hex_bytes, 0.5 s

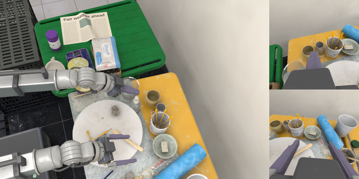R 32 929 232, 76 61 22, 27 0 -96, 80. L 57 933 468, 78 62 10, 12 0 -99, 0. Camera 1132, 5 89 46, 100 -5 0

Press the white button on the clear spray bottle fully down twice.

7EC7FC8157FE80A7FF0007CE80F8328057D1806FFF
